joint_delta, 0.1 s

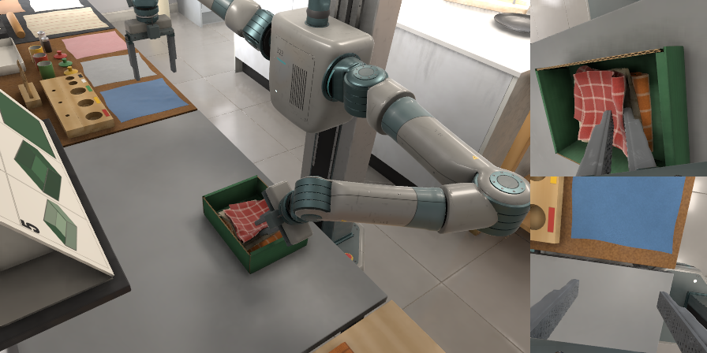R joints 136 62 -117 129 115 -89 -28, 424 -321 963, -1 0 -100, -100 0 1, 110. L joints 77 84 -81 125 116 -65 35, 426 318 828, 1 -59 -81, -1 81 -59, 15. Torso joints 549. Base. Camera 826 875 1549, -45 -63 -64, -83 55 4

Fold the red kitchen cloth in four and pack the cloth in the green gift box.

L509507509494510480496500 B500500500
